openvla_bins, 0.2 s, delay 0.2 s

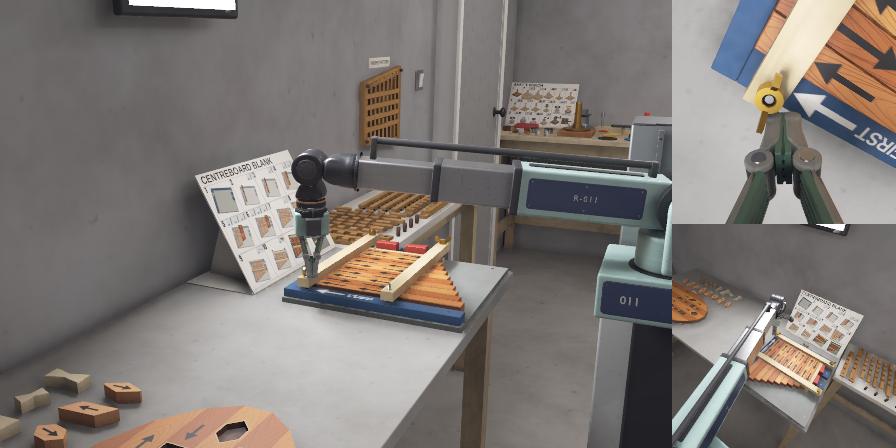R -53 101 1570, 0 97 26, 99 -4 14, 0. Base. Camera 1440, 0 -97 -26

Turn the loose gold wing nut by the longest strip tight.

124 124 144 128 128 128 0 128 128 128
